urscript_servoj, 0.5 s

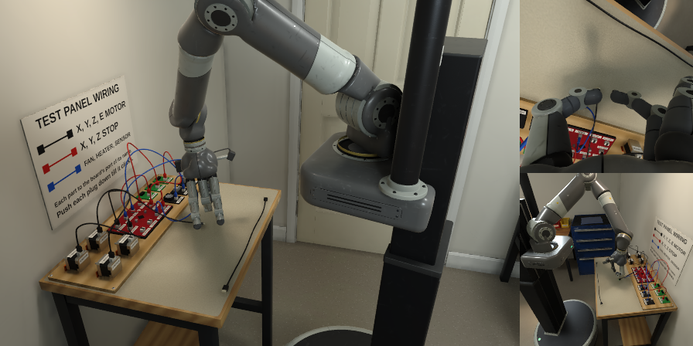R joints -50 50 -47 119 -112 -55 35, 464 83 75, -17 0 -99, -58 81 10, 13, tips 0 -19 158, 30 122 160, 0 17 160, -30 125 157. Torso joints 844. Base. Camera -155 898 694, 43 -78 -45, -88 -48 -1
servoj([-0.8766, 0.8676, -0.8175, 2.0837, -1.9615, -0.9615, 0.6184])
rq_move(234)
set_thumb([0.000, -0.019, 0.158])
set_index([0.030, 0.122, 0.160])
set_middle([0.000, 0.017, 0.160])
set_ring([-0.030, 0.125, 0.157])
set_torso([0.844])
set_base([0.000, 0.000, 0.0000])

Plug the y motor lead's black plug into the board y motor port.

servoj([-0.8120, 1.1107, -0.7768, 1.7582, -2.0721, -1.3247, 1.0481])
set_index([0.030, 0.126, 0.155])
set_ring([-0.030, 0.126, 0.156])
set_base([0.000, 0.000, 0.0002])
